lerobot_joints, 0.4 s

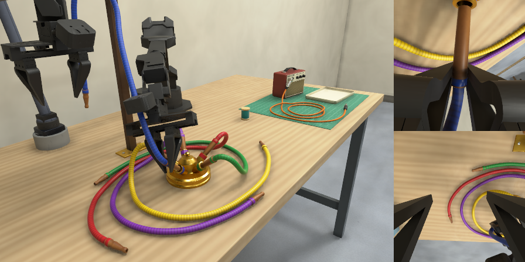R joints 52 23 57 1 103 52, 338 -109 234, -4 -2 -100, 0 100 -2, 66. L joints 48 44 55 -5 50 -17, 509 -6 81, 40 -34 -85, 87 43 24, 10. Camera 880 -372 378, -57 72 -39, 79 61 -4
{"right_j1.pos": 51.9, "right_j2.pos": 22.7, "right_j3.pos": 56.6, "right_j4.pos": 1.2, "right_j5.pos": 103.4, "right_j6.pos": 52.0, "right_grip.pos": 100, "left_j1.pos": 47.9, "left_j2.pos": 44.2, "left_j3.pos": 54.7, "left_j4.pos": -5.2, "left_j5.pos": 49.7, "left_j6.pos": -16.9, "left_grip.pos": 16}

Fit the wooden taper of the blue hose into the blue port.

{"right_j1.pos": 51.9, "right_j2.pos": 22.7, "right_j3.pos": 56.6, "right_j4.pos": 1.3, "right_j5.pos": 103.4, "right_j6.pos": 52.0, "right_grip.pos": 100, "left_j1.pos": 47.9, "left_j2.pos": 43.9, "left_j3.pos": 55.5, "left_j4.pos": -5.2, "left_j5.pos": 49.3, "left_j6.pos": -16.9, "left_grip.pos": 9}
